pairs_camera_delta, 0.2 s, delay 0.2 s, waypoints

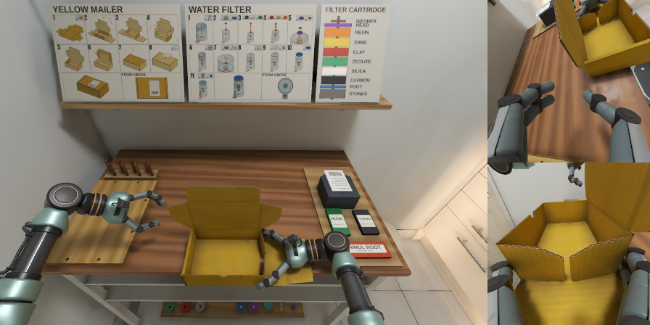R 48 294 682, -96 19 20, 3 -66 75, 126, tips 0 -84 139, 12 79 142, -12 79 143. L -271 157 679, 75 27 60, -7 94 -33, 43, tips 0 31 146, 12 -29 147, -12 -30 147. Base. Head 0 41. Camera 1563, 0 -75 -66

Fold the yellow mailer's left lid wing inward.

R: position x=+1 y=+0 z=+0 rotation rx=-0.1 ry=-0.5 rz=-0.2 grip=-1 thumb thumb_x=+0 thumb_y=+25 thumb_z=+9 index index_x=+0 index_y=-14 index_z=+5 middle middle_x=+0 middle_y=-30 middle_z=+8 | L: position x=+21 y=-43 z=+27 rotation rx=-19.0 ry=-10.4 rz=-9.6 grip=+13 thumb thumb_x=+0 thumb_y=+7 thumb_z=+0 index index_x=+0 index_y=-7 index_z=+0 middle middle_x=+0 middle_y=-6 middle_z=+0 | base forward=+0 left=+0 turn_left=+0.0 | head pan=+0.5 tilt=+0.2
